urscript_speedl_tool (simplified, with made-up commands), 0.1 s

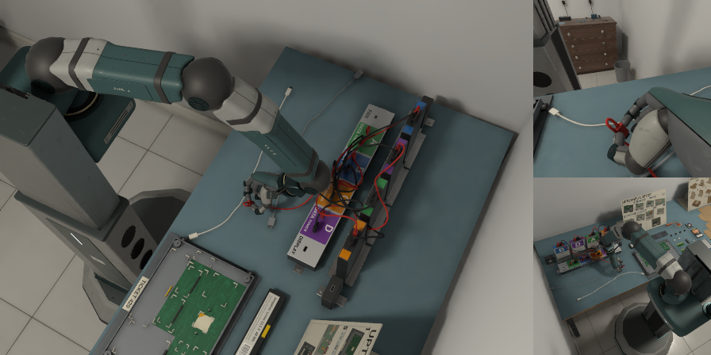R -144 1396 617, -48 78 -41, -46 18 87, 5, tips 18 33 106, 18 61 107, 7 43 69. Base. Camera 1431, -7 89 45, 100 7 0

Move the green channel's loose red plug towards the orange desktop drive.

speedl(in_tool([-0.001, 0.005, 0.024, -0.29, -0.08, -0.59]), a=5)
rq_move(255)
set_thumb([0.000, 0.000, 0.000])
set_index([0.000, 0.000, 0.000])
set_middle([0.000, 0.000, 0.000])
set_base([0.000, 0.000, 0.00])
